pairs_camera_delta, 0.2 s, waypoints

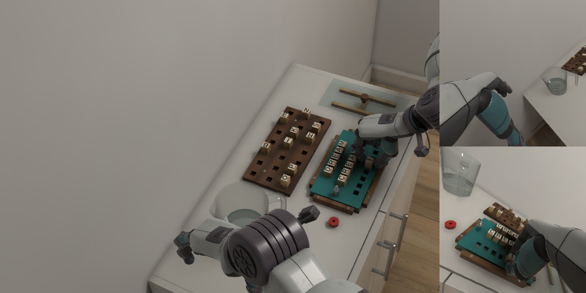R 369 28 1518, 3 62 78, -86 -39 34, 10, tips 21 36 153, 23 77 155, 9 55 79. L 10 214 1054, 9 66 75, 76 44 -48, 119, tips 22 14 152, 30 -130 154, 6 -130 154. Camera 1242, -9 -65 -75

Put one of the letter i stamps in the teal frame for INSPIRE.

R: position x=+0 y=+0 z=+0 grip=+1 thumb thumb_x=+0 thumb_y=+1 thumb_z=+0 index index_x=-1 index_y=+1 index_z=+0 middle middle_x=+0 middle_y=+0 middle_z=+1 | L: position x=+0 y=+0 z=+0
